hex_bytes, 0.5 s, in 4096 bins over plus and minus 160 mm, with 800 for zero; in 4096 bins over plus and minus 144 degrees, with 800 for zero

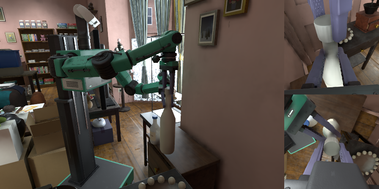R 115 207 718, 0 100 0, 58 0 -82, 34. L 117 276 713, -3 39 -92, -100 0 4, 28. Camera 555, -1 30 96, 100 3 0

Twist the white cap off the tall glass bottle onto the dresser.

7FB7FB7F97FE7FE541FE78057FD800800800800FFD
